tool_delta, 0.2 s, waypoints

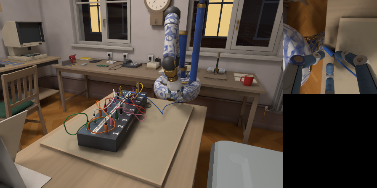R 232 432 1054, 34 89 30, -68 45 -58, 25, tips 0 -21 147, 18 10 147, -18 10 147. Base. Camera 478, 0 36 93, 100 -1 0

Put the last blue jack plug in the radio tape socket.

R499489509501501500499t500500500i500500501m500500500
